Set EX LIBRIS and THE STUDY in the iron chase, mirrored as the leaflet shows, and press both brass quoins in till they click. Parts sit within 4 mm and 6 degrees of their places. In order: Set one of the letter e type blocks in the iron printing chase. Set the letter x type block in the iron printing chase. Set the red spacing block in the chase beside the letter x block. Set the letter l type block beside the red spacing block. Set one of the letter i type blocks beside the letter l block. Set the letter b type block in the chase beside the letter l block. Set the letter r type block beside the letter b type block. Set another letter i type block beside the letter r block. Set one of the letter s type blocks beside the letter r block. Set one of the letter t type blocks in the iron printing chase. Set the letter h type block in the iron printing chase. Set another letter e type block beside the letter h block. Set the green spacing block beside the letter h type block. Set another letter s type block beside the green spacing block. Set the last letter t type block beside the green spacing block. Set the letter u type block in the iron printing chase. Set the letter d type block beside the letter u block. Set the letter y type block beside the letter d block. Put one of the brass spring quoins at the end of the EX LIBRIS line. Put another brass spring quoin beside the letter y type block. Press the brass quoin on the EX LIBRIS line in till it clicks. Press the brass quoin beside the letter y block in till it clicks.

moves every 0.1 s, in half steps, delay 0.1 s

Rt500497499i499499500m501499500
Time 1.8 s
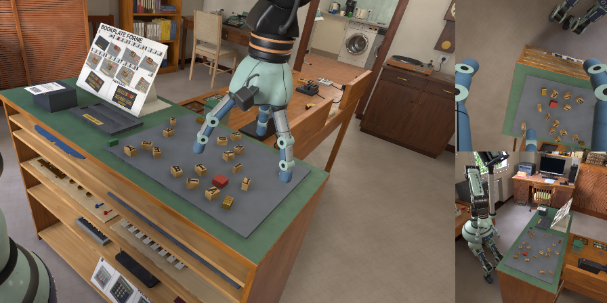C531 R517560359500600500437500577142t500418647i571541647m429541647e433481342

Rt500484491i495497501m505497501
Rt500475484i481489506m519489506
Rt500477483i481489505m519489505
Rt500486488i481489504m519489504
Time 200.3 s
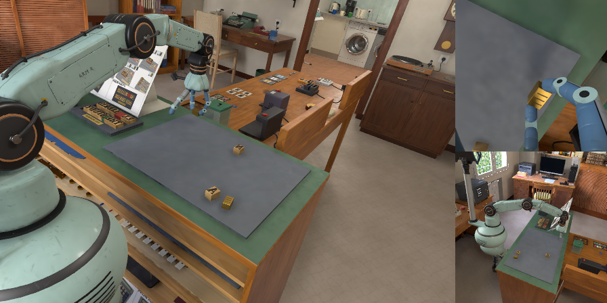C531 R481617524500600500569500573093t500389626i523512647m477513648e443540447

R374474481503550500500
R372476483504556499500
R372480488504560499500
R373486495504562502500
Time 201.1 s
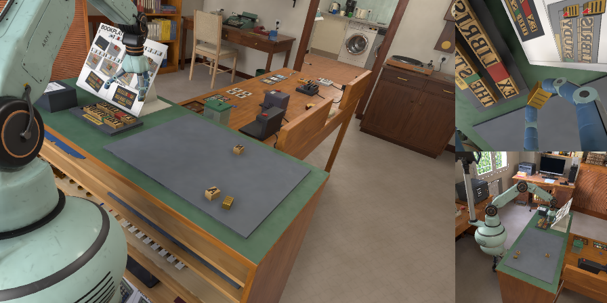C531 R426610521504600505600496496093t500389626i523512647m477513648e410514439

R381520541507554502500
R383520540505550503500
R389526537504542502500
R405530534504530502500
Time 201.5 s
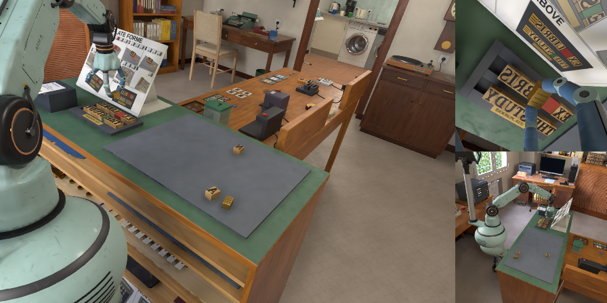C531 R402613529506600507591497459093t500389626i523512647m477513648e398522444

R435534523504518502500
R472532511
R493518504
R500506500
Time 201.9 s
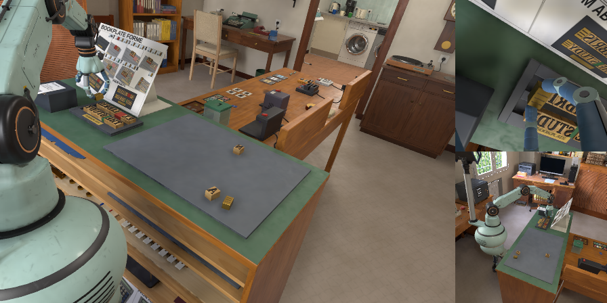C531 R384621535507599508581499441093t500389626i523512647m477513648e391532448

hold
hold
R501510499500502503500
R501520499
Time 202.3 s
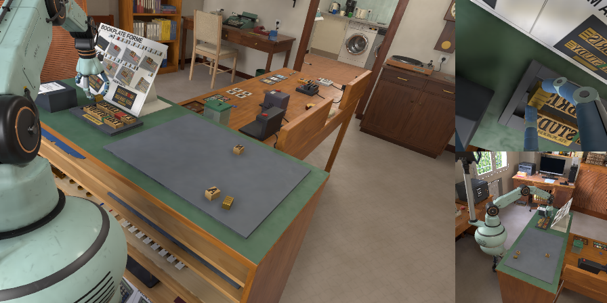C531 R384622535507599508581499442093t500389626i523512647m477513648e391532449

R500522500
R497518500
R497512497
R499506496499500501500
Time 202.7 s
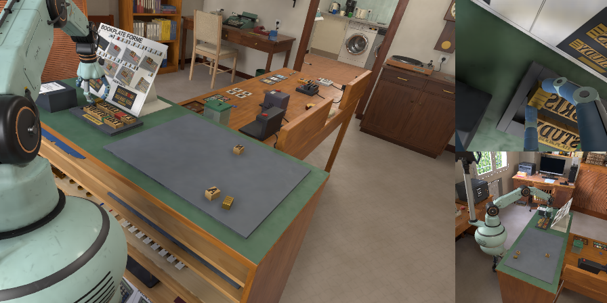C531 R384626535506600508581500441093t500389626i523512647m477513648e391533449

R501504501493502507500
R504506507485502510500
R502508506487500509500
R503504503493498507500
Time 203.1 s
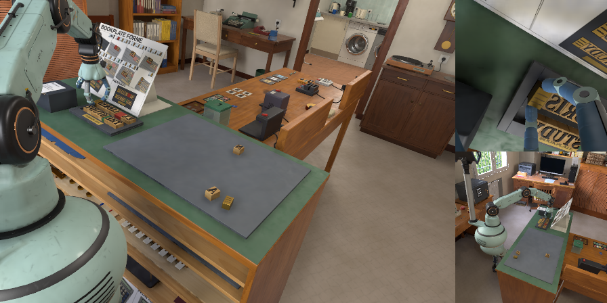C531 R384627535502600502580500440093t500389626i523512647m477514648e393538452

hold
R500500500499500501500
hold
hold
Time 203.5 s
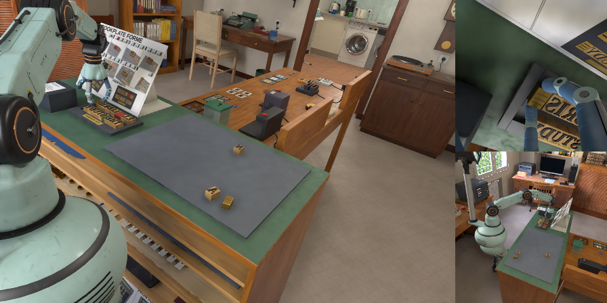C531 R384628535498600498581500441093t500389626i523512647m477514648e394542453

Ri504502500m496502500
Ri503502499
hold
Ri504502500m498501500
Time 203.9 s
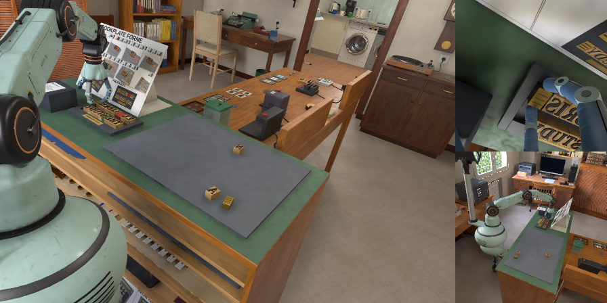C531 R384628535498600498581500441097t500389626i525513647m475515648e394542453

Ri503502500m499501499
hold
Ri500501500
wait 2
R500480500
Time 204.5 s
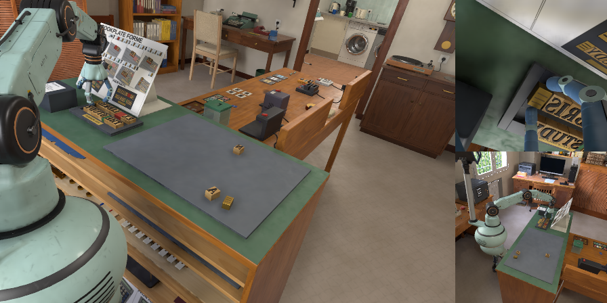C531 R384628535498600498581500441101t500389626i528516647m473516647e394542453

R506460495
R528450475
R552450451500498500500
R572464428500496500500
